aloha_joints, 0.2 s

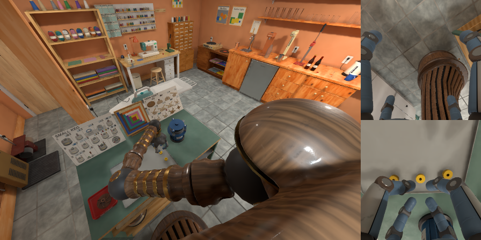R joints -53 60 106 92 -59 -78 -3, 638 -227 896, -1 -1 -100, 71 -70 0, 37, tips 0 -29 179, 28 0 179, 0 28 179, -28 0 179. L joints 2 -48 51 122 35 -87 150, 50 564 866, 0 0 -100, 97 23 0, 195, tips 0 110 179, 110 0 179, 0 -110 179, -110 0 179. Torso joints 546. Base. Head -36 46. Camera 98 -45 1792, 56 -41 -72, -59 -81 0
[0.029, -0.842, 0.885, 2.122, 0.617, -1.511, 2.619, 1.00, 0.000, 0.110, 0.179, 0.110, 0.000, 0.179, 0.000, -0.110, 0.179, -0.110, 0.000, 0.179, -0.927, 1.047, 1.849, 1.613, -1.029, -1.353, -0.046, 0.19, 0.000, -0.029, 0.179, 0.028, 0.000, 0.179, 0.000, 0.028, 0.179, -0.028, 0.000, 0.179, 0.546, 0.000, 0.000, 0.000, -0.629, 0.800]

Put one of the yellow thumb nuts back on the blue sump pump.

[0.029, -0.842, 0.885, 2.121, 0.616, -1.510, 2.619, 1.00, 0.000, 0.110, 0.179, 0.110, 0.000, 0.179, 0.000, -0.110, 0.179, -0.110, 0.000, 0.179, -0.929, 1.033, 1.859, 1.595, -1.008, -1.339, -0.051, 0.20, 0.000, -0.029, 0.179, 0.029, 0.000, 0.179, 0.000, 0.029, 0.179, -0.029, 0.000, 0.179, 0.546, 0.000, 0.000, 0.000, -0.629, 0.800]
